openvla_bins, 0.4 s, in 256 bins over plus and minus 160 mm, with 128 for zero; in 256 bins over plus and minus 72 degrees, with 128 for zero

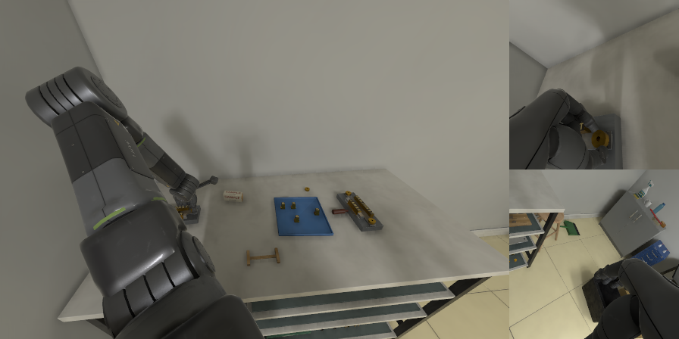R 486 338 -54, 3 84 55, 82 -33 46, 96, tips 15 -12 123, 21 106 124, 4 106 125, -13 107 122, -28 104 102. L -263 168 724, 1 84 55, 55 45 -71, 11, tips 15 -29 124, 15 -64 125, 7 -45 63, -10 -43 56, -22 -41 52. Base. Head 56 32. Camera 576, -2 -84 -54

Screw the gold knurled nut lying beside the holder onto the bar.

128 128 128 128 128 128 255 128 128 128 128 128 128 128 128 128 128 128 128 128 128 128 128 124 127 127 92 104 41 128 132 128 128 123 129 128 128 127 128 128 127 128 127 127 128 128 128 128 128
